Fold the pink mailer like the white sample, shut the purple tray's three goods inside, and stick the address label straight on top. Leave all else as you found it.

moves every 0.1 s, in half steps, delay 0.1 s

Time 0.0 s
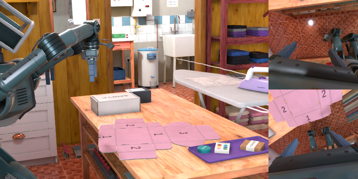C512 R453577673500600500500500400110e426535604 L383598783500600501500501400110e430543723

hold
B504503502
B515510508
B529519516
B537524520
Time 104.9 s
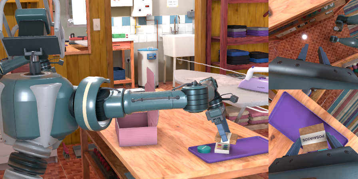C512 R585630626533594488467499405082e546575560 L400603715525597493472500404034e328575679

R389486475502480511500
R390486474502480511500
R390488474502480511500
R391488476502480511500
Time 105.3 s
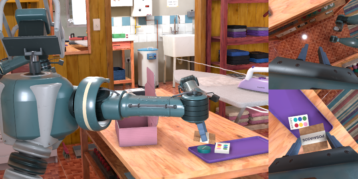C512 R563627620528596494482499402082e543580548 L400603715525597493472500404034e328575679

R390484481502480511500
R390482484500482513500
R391480489500484513500
R389478495499484514500
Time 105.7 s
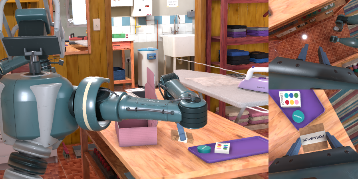C512 R540624616521598499496500400082e542582543 L400603715525597493472500404034e328575679

R390476504499486514500
R394476512499488514500
R407480525500490510500
R422484542499492504500e515442583
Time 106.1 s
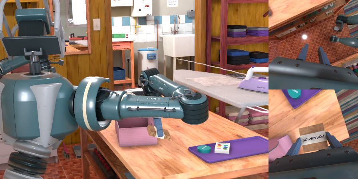C512 R518619616513599501507500400082e544578549 L400603715525597493472500404034e328575679

R445492564498496496500
R468496583501498488500
R482504599501498486500
R490504607501500481500
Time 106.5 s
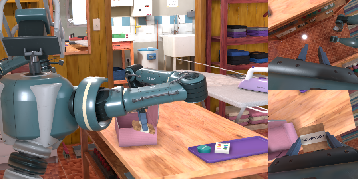C512 R505617628516599501511500401082e545566569 L400603715525597493472500404034e328575679

R492504611503500480500e468458623
R492504611504500478500e460464615
R495506611503500480500e453474607
R495508608503498480500
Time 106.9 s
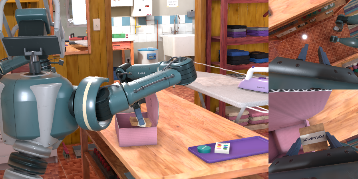C512 R503618650530595503510499401082e539557595 L400603715525597493472500404034e328575679

R499520592503498482500
R507540565504500488500
R517562537502500494500
R523578517
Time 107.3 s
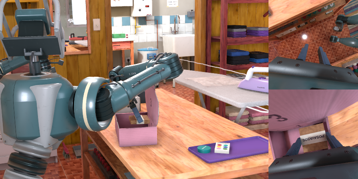C512 R502623669541591504511499401082e530556613 L400603715525597493472500404034e328575679

R519576504
R512560501
R506544499
R503538500
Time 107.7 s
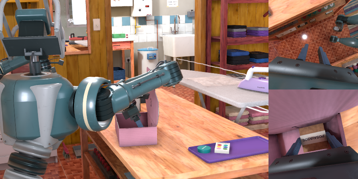C512 R506637671542591504511499401082e530564615 L400603715525597493472500404034e328575679

R500528500e498506506
hold
hold
hold
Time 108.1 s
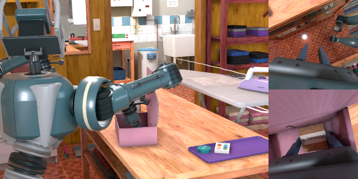C512 R506643671542591504511500401082e530565616 L400603715525597493472500404034e328575679

R500502500500500500526
R500502507
R499498514
R499494512
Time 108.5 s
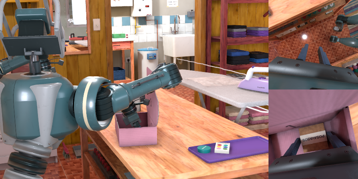C512 R506643672542591504511500401096e530566617 L400603715525597493472500404034e328575679

R499484504
R494448501
R487414498
R484400491
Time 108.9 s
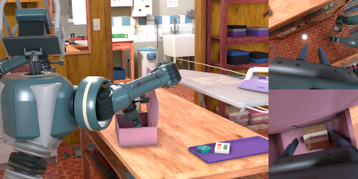C512 R505638673542591504511500401108e529564617 L400603715525597493472500404034e328575679

R487412478499500504500
R495442446499500512500
R501474414498500516500
R504492396499500519500e547504406
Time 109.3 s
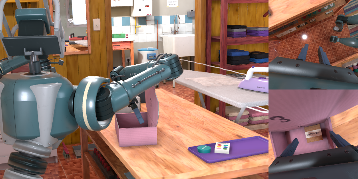C512 R503622670540592505511500401108e532556610 L400603715525597493472500404034e328575679

R504498391497500520500
R502498390497502520500
R502498390497502520500
R504498391497500520500
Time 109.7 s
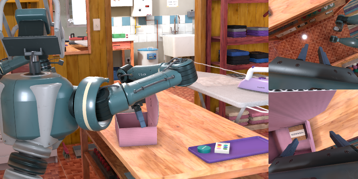C512 R504619648527596504511501401108e542559589 L400603715525597493472500404034e328575679

R510500393496500519500
R522502407497502515500
R537504423497504510500
R559510444498506506500
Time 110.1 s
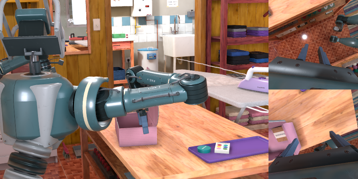C512 R506619626514599502511501401108e546570563 L400603715525597493472500404034e328575679

R579514464498508499500
R596518481499508494500
R605518493499510492500
R609518504499512492500
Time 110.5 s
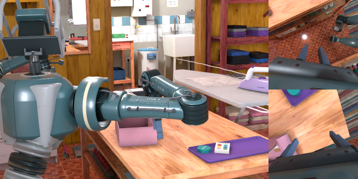C512 R522622615511599501506500400108e543581545 L400603715525597493472500404034e328575679

R610518512499514492500
R609518521500516493500
R607516527501516496500
R605516533500518497500
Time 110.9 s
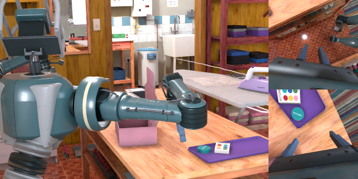C512 R545625617516599499496500400108e542582543 L400603715525597493472500404034e328575679

R604514537500518497500
R605514540500518497500
R605514540501518498500e513472560 Le501500498
R605514540501520498500e512470568
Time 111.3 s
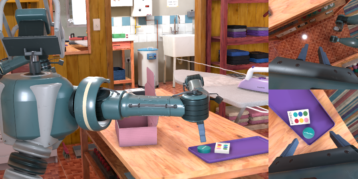C512 R564628623516599497485499401108e544578552 L400603715525597493472500404034e328575679

R599510538502518497500e509472569
R564508525501512496500
hold
R502500504
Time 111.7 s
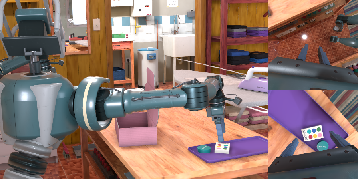C512 R584631630516599495472500404108e546573564 L400603715525597493472500404034e328575679

hold
hold
hold
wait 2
R503522500500500500497
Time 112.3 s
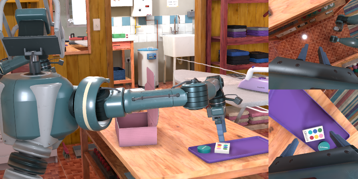C512 R585631631517598495471500404108e546573565 L400603715525597493472500404034e328575679

R505542496
R506550495499498502497
R504542498
R500534500500500500497
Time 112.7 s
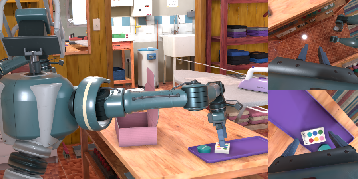C512 R586638631517598495472500404102e546574565 L400603715525597493472500404034e328575679

R500526500
R501516498500500500497
hold
R500500500500500500497
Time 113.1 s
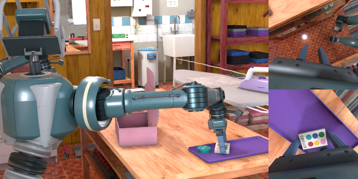C512 R586643631516598495472499404096e546575566 L400603715525597493472500404034e328575679

hold
R500500500500500500497
hold
R500500500500500500497
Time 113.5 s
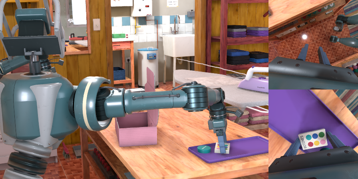C512 R586643631516598494472499404090e546575566 L400603715525597493472500404034e328575679

hold
R500500500500500500497
hold
R500500500500500500497
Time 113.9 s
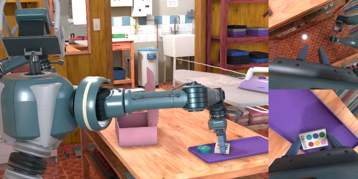C512 R586643631516598494472499404086e546575566 L400603715525597493472500404034e328575679

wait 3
R500498500
R500484500
R500466500
R491456498502498501500
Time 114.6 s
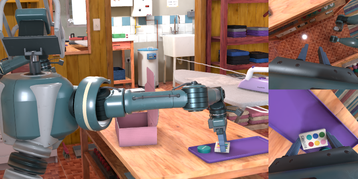C512 R586642631516598494472499404084e546575566 L400603715525597493472500404034e328575679

R478456493502496501500
R447464484500490500500
R416472473500486500500
R398476467500482500500
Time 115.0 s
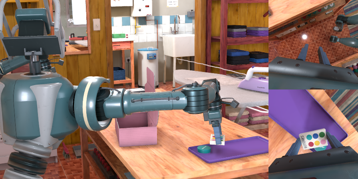C512 R579633628517599496477500403084e546575560 L400603715525597493472500404034e328575679

R395478464500482500500
R393478466500482500500
R393478466499482502500
R391478469498482503500
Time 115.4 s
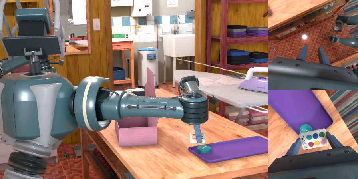C512 R557628621518598499489501401084e543580547 L400603715525597493472500404034e328575679

R390480474499482504500
R387480481500484507500e494508491
R387480488498486509500e502500507
R387478498498488509500
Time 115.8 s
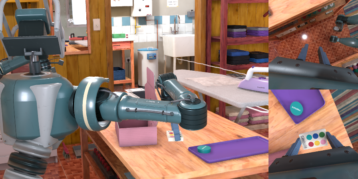C512 R537624616516599500500500400084e541582542 L400603715525597493472500404034e328575679

R386480506499490512500
R397482518499492512500
R409486535498492509500
R429490559e514432600
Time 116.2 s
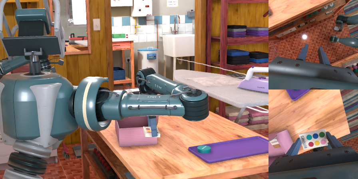C512 R512619617510600501509500400084e544578550 L400603715525597493472500404034e328575679

R448496581499496502500e507434612
R466498597501498498500e495442618
R473502607501500498500e485450618
R478500613501502496500
